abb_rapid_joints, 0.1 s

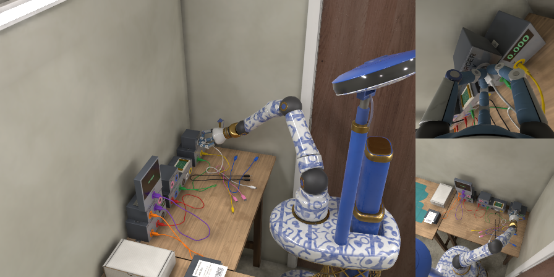R joints 67 47 30 95 -81 -24 -140, 629 -376 964, 90 -6 -44, -44 6 -90, 5, tips 0 -4 140, 12 5 144, -13 6 144. Torso joints 507. Base. Camera 140 1453 2189, 20 -82 -54, -98 -21 -4
MoveAbsJ [67.4,46.8,29.8,94.9,-80.7,-24.0,-139.5], vmax, fine, tool0;
g_MoveTo 4.9;
Set_thumb [0.0,-3.9,140.1];
Set_index [12.1,5.5,144.2];
Set_middle [-12.9,5.7,144.2];
Set_torso [506.6];
Set_base [0.0,0.0,0.0];

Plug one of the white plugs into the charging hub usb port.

MoveAbsJ [66.6,47.6,29.9,93.6,-80.7,-23.6,-139.3], vmax, fine, tool0;
g_MoveTo 21.4;
Set_thumb [0.0,9.4,130.9];
Set_index [-20.2,-11.6,117.3];
Set_middle [20.0,-11.5,117.3];
Set_base [0.2,0.0,0.0];
